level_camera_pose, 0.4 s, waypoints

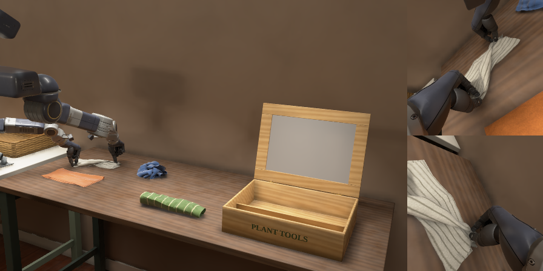R -447 701 2121, 14 99 1, -10 0 100, 0, tips 14 38 125, 16 55 126, 6 43 75, -10 40 66, -22 40 59. L -649 701 2066, 0 100 0, -53 0 -85, 0, tips 15 -36 125, 17 -53 126, 7 -44 75, -10 -41 66, -21 -39 60. Base. Camera 1538, 1 25 97, 100 -2 0
R388675780514599501490500600000t500500500i500500500m500500500r500500500l500500500 L338675767500600500447500415000t500500500i500500500m500500500r500500500l500500500 B500500500

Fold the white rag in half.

R388676779514599501490500600000t503525490i504476490m500500497r500500497l501500498 L338675767500600499447500415000t499491499i501505498r500500499l499500499
